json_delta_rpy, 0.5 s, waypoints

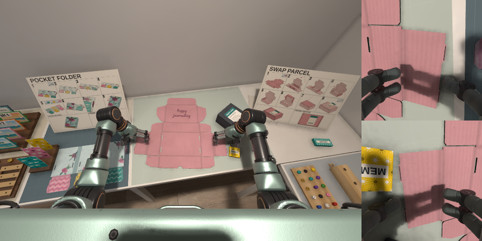R 472 -217 823, 1 31 -95, 2 95 31, 56, tips 0 -37 135, 12 36 136, -12 36 136. L 481 216 823, -1 -31 -95, 2 95 -31, 57, tips 0 37 135, 12 -36 137, -12 -36 137. Base. Head 0 56. Camera 124 0 1545, 56 0 -83, 0 -100 0

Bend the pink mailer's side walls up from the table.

{"right": {"position": {"x": -0.1, "y": 0.0, "z": -2.2}, "thumb": {"thumb_x": 0.0, "thumb_y": -0.3, "thumb_z": 0.0}, "index": {"index_x": 0.0, "index_y": 0.3, "index_z": 0.1}, "middle": {"middle_x": 0.0, "middle_y": 0.3, "middle_z": 0.1}}, "left": {"position": {"x": -0.1, "y": 0.0, "z": -2.0}, "thumb": {"thumb_x": 0.0, "thumb_y": 0.2, "thumb_z": 0.0}, "index": {"index_x": 0.0, "index_y": -0.3, "index_z": 0.2}, "middle": {"middle_x": 0.0, "middle_y": -0.3, "middle_z": 0.2}}}
